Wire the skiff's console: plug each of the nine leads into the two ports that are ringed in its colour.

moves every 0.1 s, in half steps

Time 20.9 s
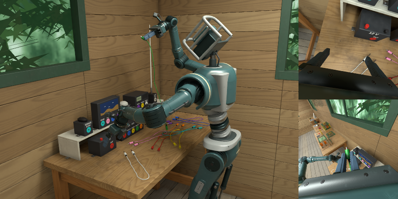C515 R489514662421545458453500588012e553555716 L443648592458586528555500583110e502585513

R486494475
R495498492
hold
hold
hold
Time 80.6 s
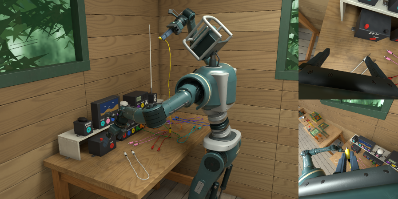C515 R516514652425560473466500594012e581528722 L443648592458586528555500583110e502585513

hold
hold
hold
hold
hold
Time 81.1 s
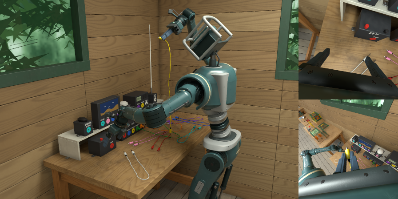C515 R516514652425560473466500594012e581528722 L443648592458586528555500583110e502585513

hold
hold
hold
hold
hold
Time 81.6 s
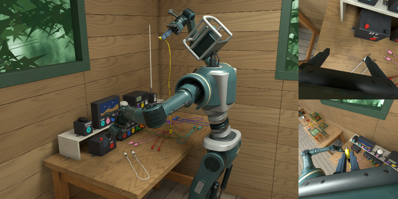C515 R516514652425560473466500594012e581528722 L443648592458586528555500583110e502585513

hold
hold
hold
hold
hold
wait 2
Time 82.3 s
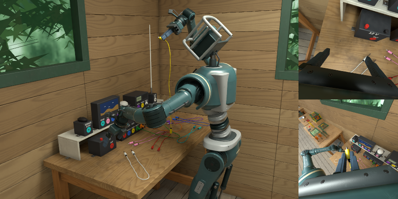C515 R516514652425560473466500594012e581528722 L443648592458586528555500583110e502585513

R498514504500502500500
R497534509502504499500
R492568520502508496500
R488598529503512493500
R484624541502516492500e514550543
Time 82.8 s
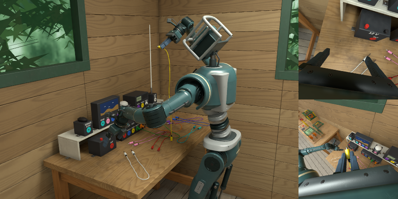C515 R514530656425563479472500596012e581533727 L443648592458586528555500583110e502585513

R482636553501518490500e518556546
R478638562502518489500e518564546
R476636569502516489500e517566541
R473636572502518489500
R476634576501518490500
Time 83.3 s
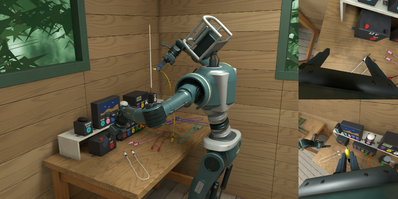C515 R508566673429569491488500599012e586550738 L443647592458586528555500583110e502585513

R479630578502520489500
R483626583501522487500
R489622593500528486500e533552521
R495618601498532487500
R502612609498534487500
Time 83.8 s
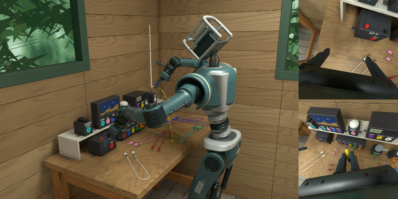C515 R505599697437577507512501599012e593566744 L443648592458586528555500583110e502585513

R506608611497536485500
R505606614496538483500
R504608612496536483500
R494604604497534488500e508532502
R483598597496532491500
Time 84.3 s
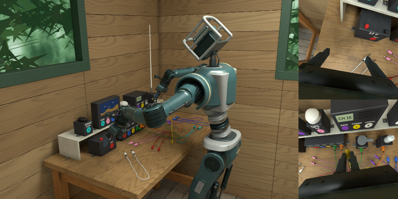C515 R505627726452585522542500591012e600577746 L443647592458586528555500583110e502585513

R462586585497526492500
R445574569498518497500
R439554552500512500500
R444536539
R458518523501502502500
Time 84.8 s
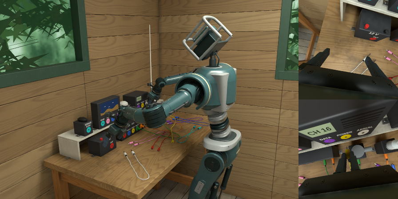C515 R492643742458587527554500584012e590585744 L443648592458586528555500583110e502585513

R473504513
R488498503
hold
hold
hold
R499500506
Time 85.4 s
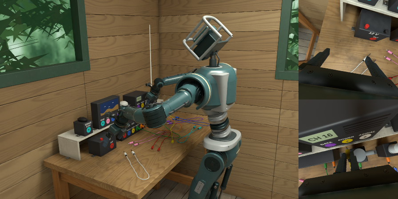C515 R490643742458586527554500584012e587586743 L443648592458586528555500583110e502585513

R498500511
R493500514
R487498513e489490498
R480498513e482490495
R475496516e478496493
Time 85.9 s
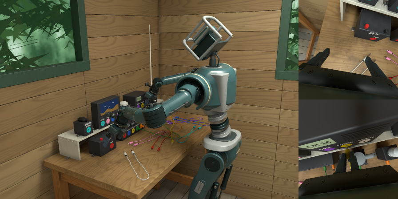C515 R487643746458586527554500584012e585584742 L443648592458586528555500583110e502585513

R473498518
R472496519
R477496515
hold
hold
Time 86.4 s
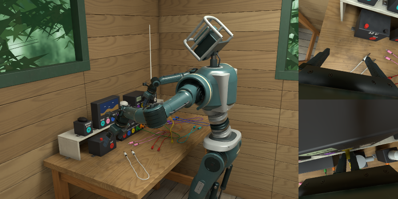C515 R485643747460588526553500585012e581585740 L444647592458586528555500583110e502585513

R487498509
R492498505
R497500502
R500500500502500503515
hold
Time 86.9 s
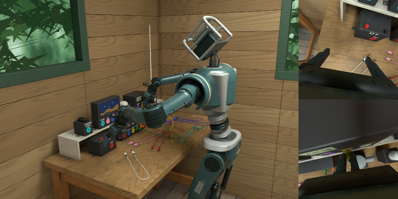C515 R485643747458587527553500585014e583585741 L443647592458586528555500583110e502585513

hold
hold
R502500499
R507494496
R513488491
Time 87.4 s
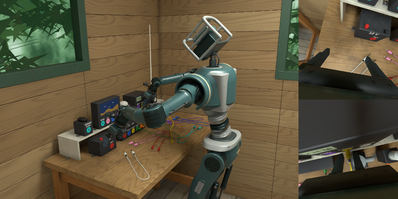C515 R486642747458587527554500584027e583585741 L443648592458586528555500583110e502585513

R525476484500494500500
R537468473500488500500
R549466458500476500500
R556474447500462500500
R554492433500450500500e565490515
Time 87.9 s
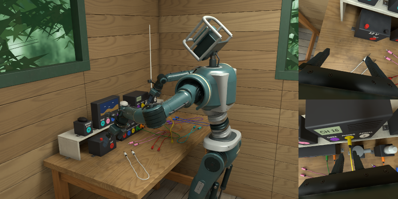C515 R496635738454587520539500592027e595582745 L443648592458586528555500583110e502585513

R549510422500442500500
R543528412500436500500
R537538407499436498500
R535542403499436498500
R536542405500436500500
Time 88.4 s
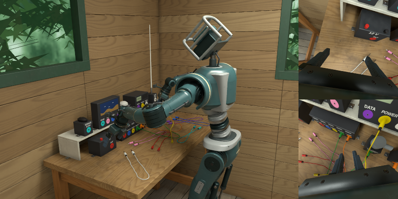C515 R507642716451587492484500599027e604584747 L443648592458586528555500583110e502585513

R537542407500436500500
R537542407500438500500e492512498
R539542405499438498500e481512496
R539540405500436500500e475514495
R540540407500436500500
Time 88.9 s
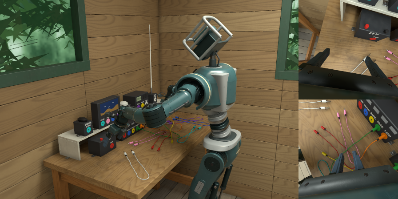C515 R517653691463587467433500575027e602588746 L443647592458586528555500583110e502585513

R541542409500436500500
R541542409499436498500
R542542410499438498500
R538536420500444500500
R532532431500450500500
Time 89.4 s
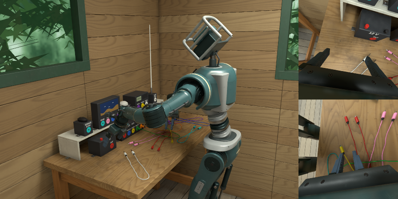C515 R528663668486587452404500528027e590595742 L443648592458586528555500583110e502585513

R523522451500464500500
R515514469500478500500
R507506488500490500500
hold
hold
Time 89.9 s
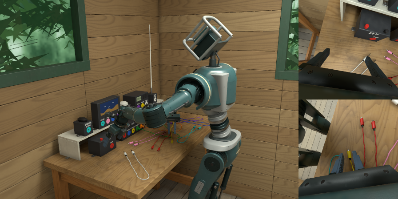C515 R532667660496587450400500509027e585598739 L443647592458586528555500583110e502585513

hold
R500508500
R500520500
R502536499e497512495
R503546501e495516492
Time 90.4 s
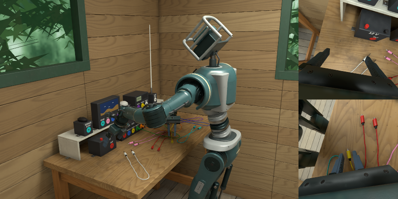C515 R532672660496587450400500509027e585600739 L443647592458586528555500583110e502585513

R503550501
R501546502
R500532500
R500518500501500502473
R500508500
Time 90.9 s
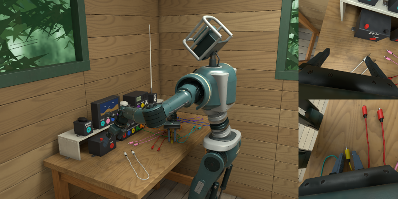C515 R532680660495587450400500509022e584604737 L443647592458586528555500583110e502585513

hold
R498506501500502500500
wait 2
R498504501
R498496501
R497484499500502500500
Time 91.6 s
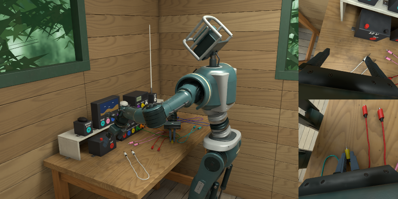C515 R532680661495587450400500510012e585604737 L443648592458586528555500583110e502585513

R494460499500510500500
R489442502500520500500
R475440509500534500500
R459450515500548500500
R442466521500560500500
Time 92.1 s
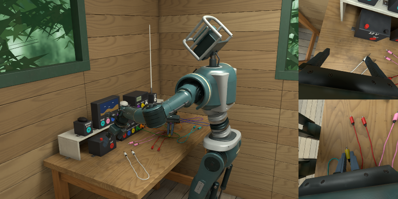C515 R527668662484587453405500533012e587599740 L443647592458586528555500583110e502585513

R431480526500568500500e492496498
R426492529500570500500e486508493
R423494532500570500500
R424496530498568501500
R424494533498570501500
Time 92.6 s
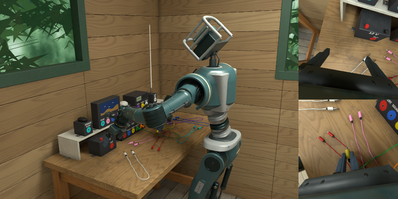C515 R508665670460587471441500581012e583602737 L443647592458586528555500583110e502585513

R425496532500570500500
R426496534500570500500
R430498536500570500500
R434500538500570500500e453516461
R436504542500570500500e451514458
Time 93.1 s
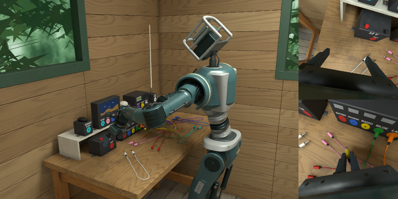C515 R489664679450587500500500600012e573608729 L443647592458586528555500583110e502585513

R439508545501568502500e453514457
R446518542500560500500
R453526538500552500500
R466534529500538500500
R475536521501524502500
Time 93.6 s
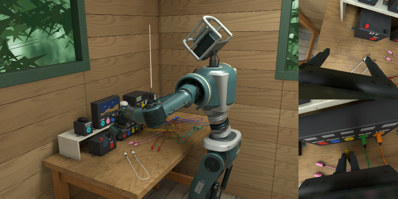C515 R476669689457587524549500587012e562612717 L443648592458586528555500583110e502585513

R484530513501512502500
R492520505500506500500
R497510502
hold
hold
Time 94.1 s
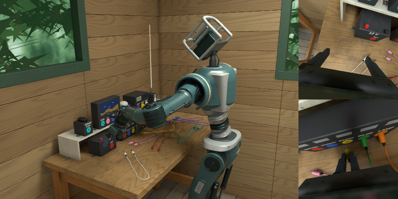C515 R473674690458587527554500584012e561614714 L443647592458586528555500583110e502585513

hold
R501500504
R498500511500498500500
R494500513
R490500514
R481498515
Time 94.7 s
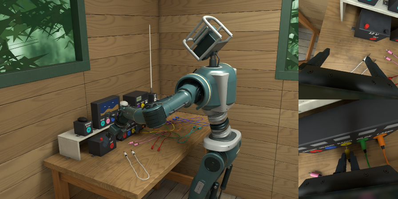C515 R472674693458587527553500585012e561614714 L443647592458586528555500583110e502585513

R475498516
R473498518
R471498521
R475498521
hold
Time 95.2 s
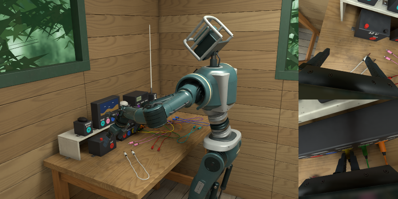C515 R469674695460588526553500585012e559613712 L444647592458586528555500583110e502585513

hold
R486498512e499492503
R493498507
R495500503
R498500501503500505514 L500502500500500500460
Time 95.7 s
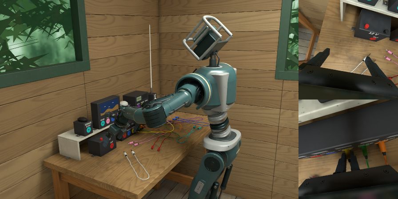C515 R469674695459587526553500585012e559612713 L443647592458586528555500583110e502585513

R498500501502500503500 L500500500500500500460
L500500500500500500460
L500500500500500500460
R501500497 L500500500500500500460
L500500500500500500460
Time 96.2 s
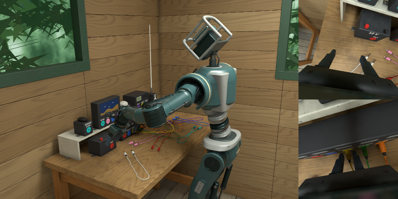C515 R469674695458587527553500585026e559612713 L443648592458586528555500583071e502585513

L500500500500500500460
L500500500500500500465
hold
hold
hold
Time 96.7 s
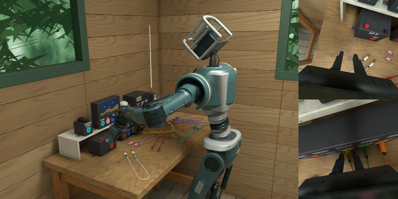C515 R469674695458587527553500585026e559613713 L443648592458586528555500583027e502585513

hold
hold
R505494497 L502500503500506500500
R514488493 L507502507500516500500
R529476493 L518504512500530500500
R544466498 L528508520500544500500
